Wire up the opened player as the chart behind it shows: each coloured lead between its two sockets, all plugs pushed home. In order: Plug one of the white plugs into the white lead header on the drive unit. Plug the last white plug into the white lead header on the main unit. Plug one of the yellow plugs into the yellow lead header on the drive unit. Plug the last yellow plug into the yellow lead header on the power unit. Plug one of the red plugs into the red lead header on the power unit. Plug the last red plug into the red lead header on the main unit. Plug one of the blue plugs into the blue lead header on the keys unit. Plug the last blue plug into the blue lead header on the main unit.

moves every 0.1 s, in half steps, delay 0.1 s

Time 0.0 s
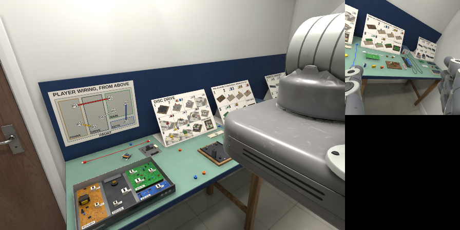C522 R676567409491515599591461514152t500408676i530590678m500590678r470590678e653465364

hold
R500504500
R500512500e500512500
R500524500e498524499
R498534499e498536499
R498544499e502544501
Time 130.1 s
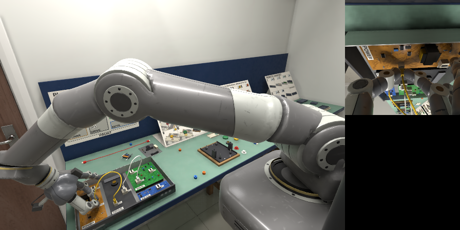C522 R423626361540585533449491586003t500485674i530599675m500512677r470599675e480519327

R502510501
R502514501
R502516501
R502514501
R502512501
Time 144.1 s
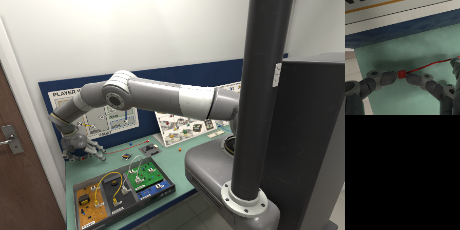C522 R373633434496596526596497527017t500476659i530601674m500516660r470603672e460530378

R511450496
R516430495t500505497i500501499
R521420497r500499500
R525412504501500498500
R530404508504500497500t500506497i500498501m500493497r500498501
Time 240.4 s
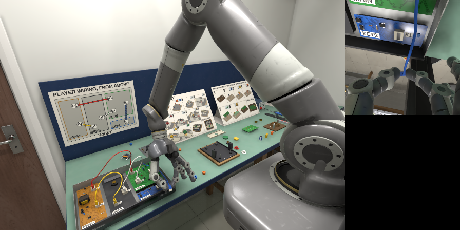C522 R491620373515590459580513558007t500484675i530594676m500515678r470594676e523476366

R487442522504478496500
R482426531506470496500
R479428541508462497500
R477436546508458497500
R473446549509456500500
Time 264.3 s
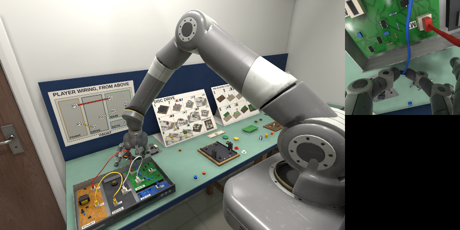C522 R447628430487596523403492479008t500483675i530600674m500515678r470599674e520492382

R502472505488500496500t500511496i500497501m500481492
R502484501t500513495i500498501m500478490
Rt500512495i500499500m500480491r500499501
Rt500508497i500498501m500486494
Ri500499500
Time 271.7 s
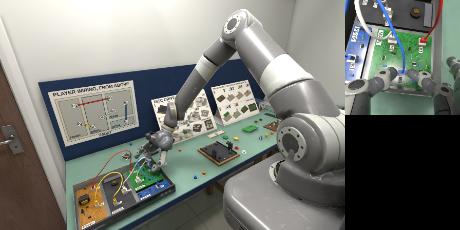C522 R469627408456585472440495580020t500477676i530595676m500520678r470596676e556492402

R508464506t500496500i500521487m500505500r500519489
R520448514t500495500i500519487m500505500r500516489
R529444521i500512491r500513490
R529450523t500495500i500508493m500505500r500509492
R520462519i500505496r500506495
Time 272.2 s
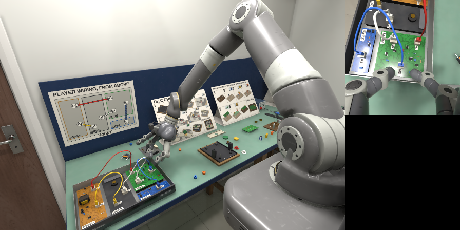C522 R474616412456586473440494580031t500472676i530620661m500526678r470619661e561485397

R509480509r500504497
R503494504i500502498
hold
R500500500
R501496498499502502500t500495500m500504500
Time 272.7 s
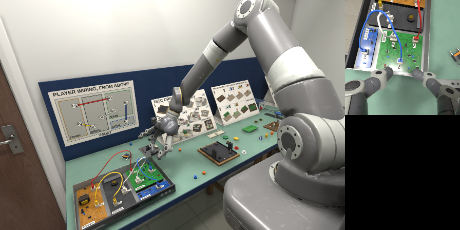C522 R476612414456585473440495580037t500469676i530624657m500529678r470625657e563482395

R505480503500506504500t500494500m500505500
R514458507500512509500t500496500m500504500
R521434511500518513500t500490500m500510500
R525422513498522517500t500496500m500504500
R527424513498520517500t500489500m500510500
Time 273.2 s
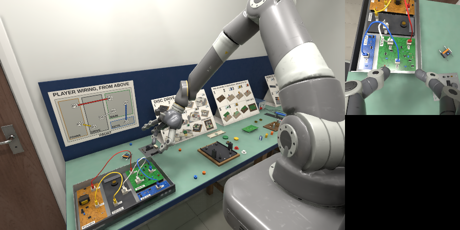C522 R479601416447582478450490586053t500461676i530624657m500538678r470625657e571476390

R527432513498518517500t500496500m500503500e567476464
R525438513496516516500t500489500m500511500
R524442514495516515500t500496500m500503500
R522444513495514515500t500489500m500510500
R522446513495514515500t500496500m500503500
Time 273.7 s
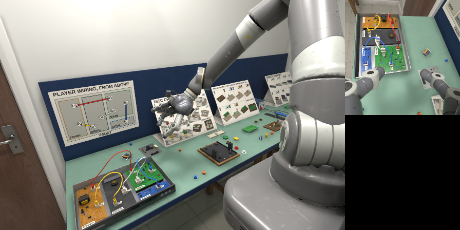C522 R486582420433573487467486593071t500452676i530624657m500547678r470625657e587469379

R524446514496514516500t500489500m500511500
R524448514496512516500t500496500m500503500
R520456510495510515500t500489500m500510500
R513464509495508511500t500483500m500516500
R508480506496504507500t500476500m500523500
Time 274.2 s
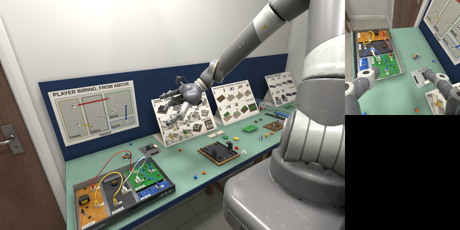C522 R491569423423563494480486597094t500440676i530624657m500558678r470625657e596465369

Rt500474500m500526500
Rt500481500m500521499
Rt500487499
Rt500494500
Rt500496499
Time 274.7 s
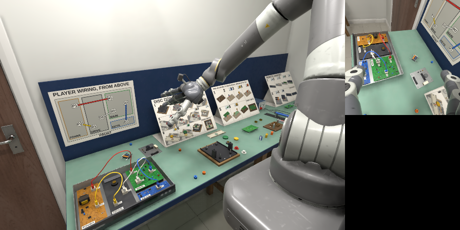C522 R492567424421561494482486597152t500410676i530624657m500590678r470625657e598465368

hold
hold
hold
Rt500499500
hold
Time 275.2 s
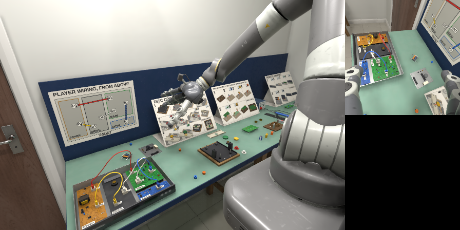C522 R492567424421561494482486597152t500408676i530624657m500591678r470625657e598465368

hold
hold
hold
hold
hold
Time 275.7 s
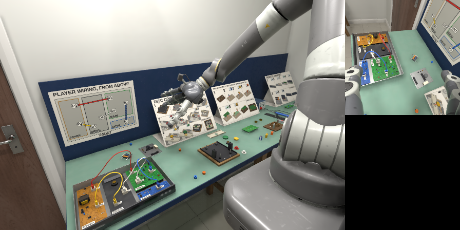C522 R492567424421561494482486597152t500407676i530624657m500591678r470625657e598465368

done
